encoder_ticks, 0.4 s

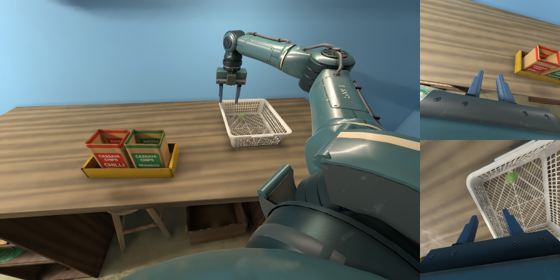R joints 111 63 -108 63 99 -94 45, 499 -519 118, 1 2 -100, -71 -70 -2, 54. L joints 111 57 -105 98 -78 45 0, 582 208 177, 56 -46 -69, -63 -77 0, 30. Torso joints 313. Base. Head -41 40. Camera 93 -56 411, 57 -51 -64, -66 -75 0
3307,2768,824,2769,3170,973,2556,54,3316,2701,848,3168,1158,2557,2050,30,313,0,0,2048,1576,2504

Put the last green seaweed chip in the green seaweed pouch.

3260,2751,795,2537,3183,1010,2349,54,3317,2701,848,3167,1158,2558,2050,30,312,0,0,2048,1578,2504
